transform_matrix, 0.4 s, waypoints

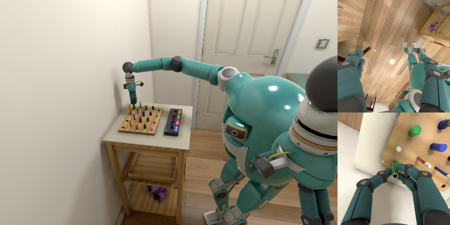R 536 -568 928, 0 0 -100, -11 99 0, 5, tips 0 -12 146, 12 13 147, -12 9 147. L 318 371 1203, 0 0 -100, 0 -100 0, 126, tips 0 75 145, 12 -74 147, -12 -74 147. Base. Camera 562 499 1525, -21 -81 -55, -97 26 -1
right matrix: -0.994 -0.107 0.004 0.536 -0.107 0.994 -0.002 -0.568 -0.004 -0.002 -1.000 0.928; gripper: 0.005; thumb: 0.000 -0.012 0.146; index: 0.012 0.013 0.147; middle: -0.012 0.009 0.147
left matrix: 1.000 0.000 0.000 0.318 0.000 -1.000 -0.001 0.371 0.000 0.001 -1.000 1.203; gripper: 0.126; thumb: 0.000 0.075 0.145; index: 0.012 -0.074 0.147; middle: -0.012 -0.074 0.147
base: 0.000 0.000 0.000

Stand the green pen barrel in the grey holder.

right matrix: -0.994 -0.107 0.008 0.536 -0.107 0.994 0.006 -0.568 -0.008 0.006 -1.000 0.934; gripper: 0.000; thumb: 0.000 -0.009 0.145; index: 0.012 0.010 0.146; middle: -0.012 0.006 0.146
